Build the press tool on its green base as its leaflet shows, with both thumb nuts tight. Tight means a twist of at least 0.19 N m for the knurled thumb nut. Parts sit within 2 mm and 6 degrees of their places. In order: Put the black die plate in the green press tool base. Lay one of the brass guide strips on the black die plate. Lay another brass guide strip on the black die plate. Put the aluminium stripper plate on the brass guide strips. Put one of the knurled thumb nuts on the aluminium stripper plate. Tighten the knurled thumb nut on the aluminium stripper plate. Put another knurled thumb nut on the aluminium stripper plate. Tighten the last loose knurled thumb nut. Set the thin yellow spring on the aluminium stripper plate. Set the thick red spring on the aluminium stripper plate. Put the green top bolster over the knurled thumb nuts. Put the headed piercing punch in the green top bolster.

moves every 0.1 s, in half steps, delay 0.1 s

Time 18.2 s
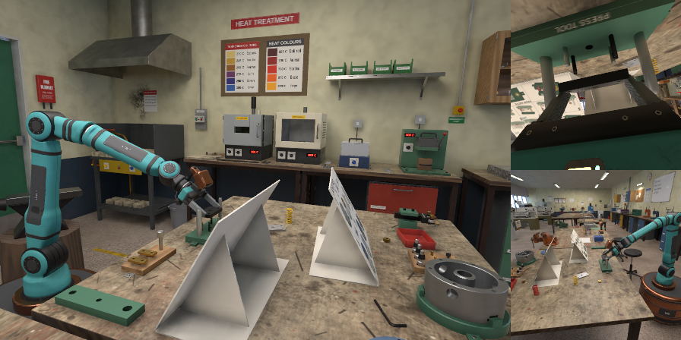C509 R460588525577557472534500594100

hold
R498496501
hold
hold
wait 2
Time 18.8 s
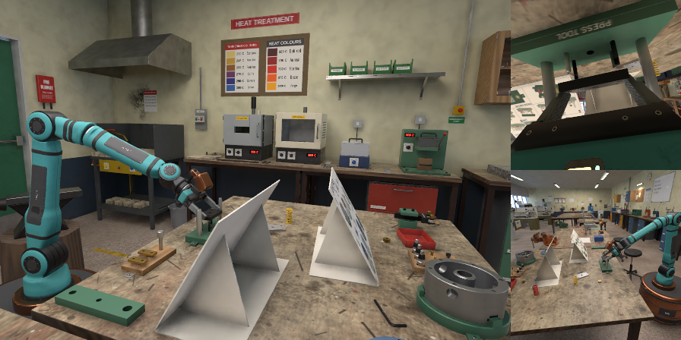C509 R460589525577557472534500594100

hold
R497494503
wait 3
R496500501
R497504503
R497508503
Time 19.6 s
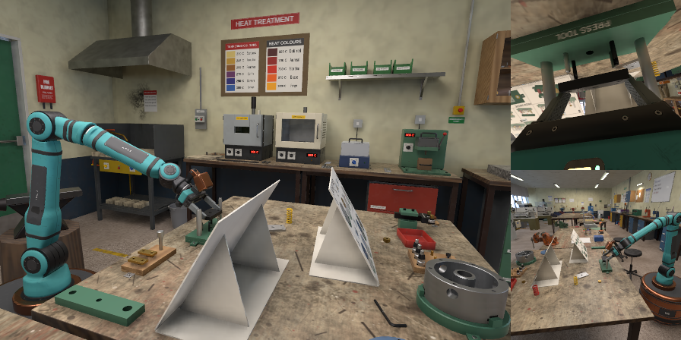C509 R460589525577557472534500594100

R499510503
R498510501
R498510501
R498516501
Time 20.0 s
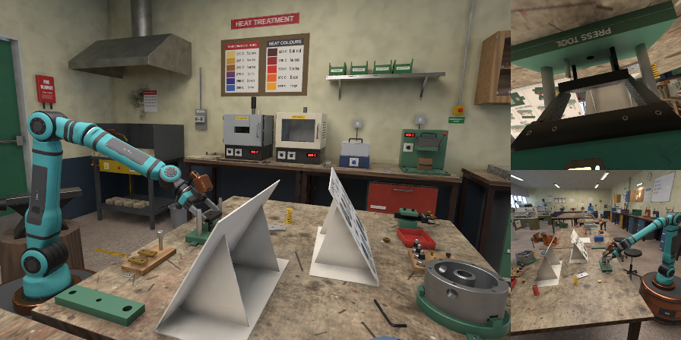C509 R460592525577557472534500594100

R496524501
R496530501
R496532501
R496528501
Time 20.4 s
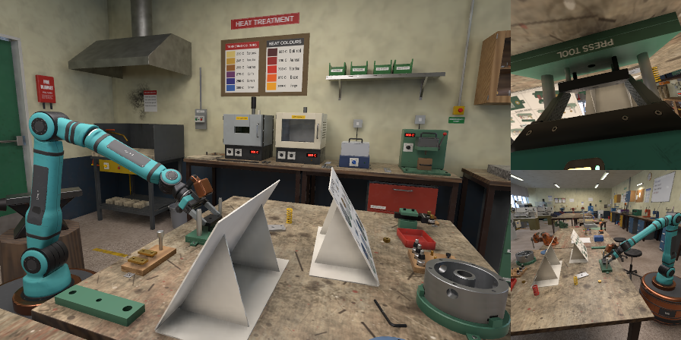C509 R460597525577557472534500594100

R496522501
R496512501
R496506501
hold
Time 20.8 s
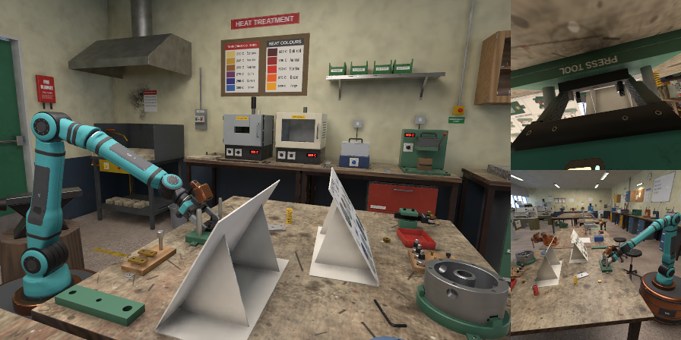C509 R460601525577557472534500594100

hold
hold
R498500501500500500510
hold
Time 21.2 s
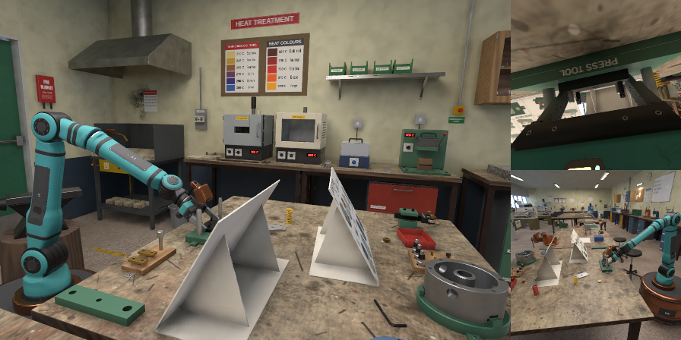C509 R460601525577557473534500594100

hold
hold
hold
hold
R491482503
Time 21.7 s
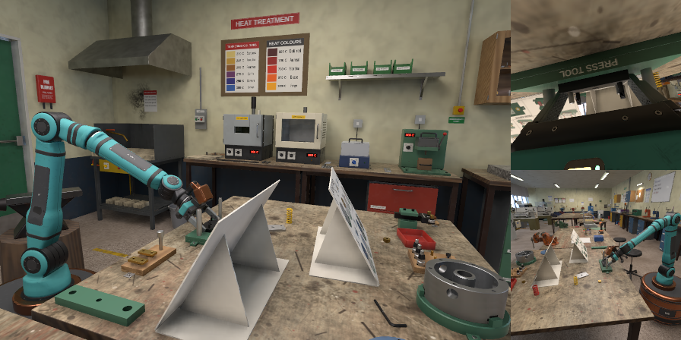C509 R460601525577557473534500594110

R480462505
R459430504
R442412493
R425412467501500502500
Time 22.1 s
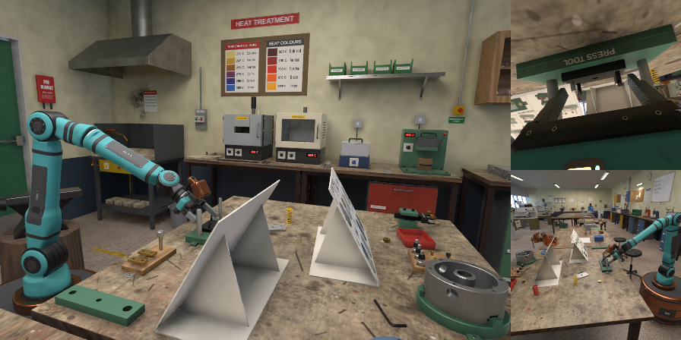C509 R455593526577557473534500594110

R417428438
R413452412
R417470398501500502460
R419482391501500502460
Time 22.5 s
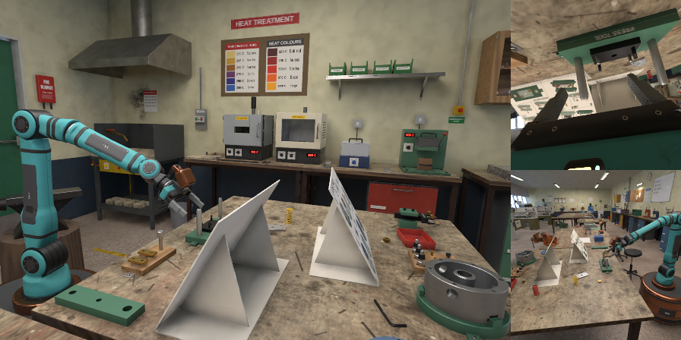C509 R441583513577558473533500594100

R419486386499500504460
R420490386499500504470
R420488386
R422492385
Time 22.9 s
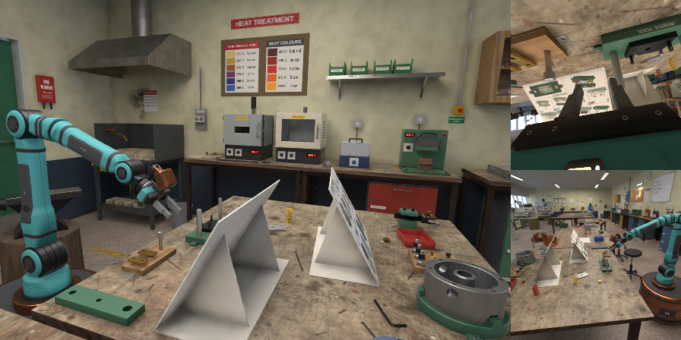C509 R428581494576560473533500594048

R424496385501500502500
R429510383
R442526387
R466546408
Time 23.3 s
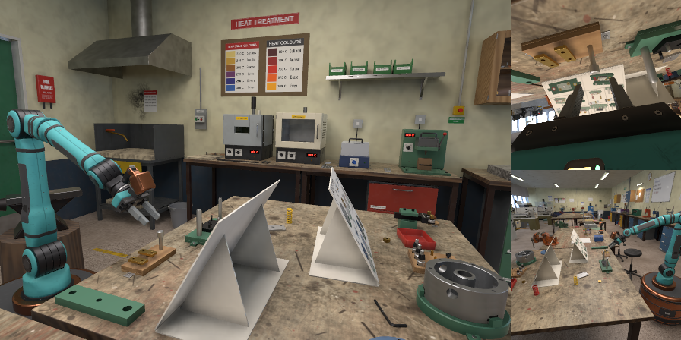C509 R417582477575561474533500594048

R489556436499502503500
R503546467
R504526488
R501506497
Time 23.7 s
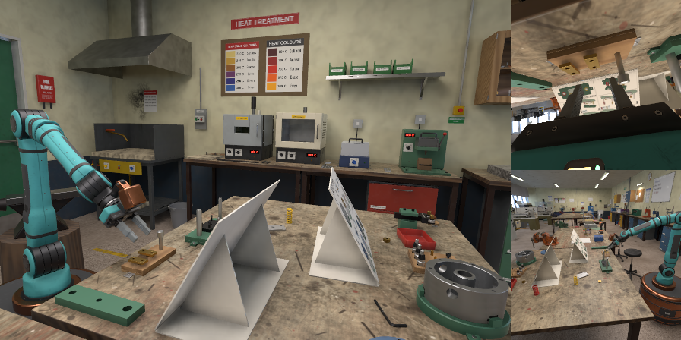C509 R415590466575561474533500594048

hold
hold
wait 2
R503508501
R509518501
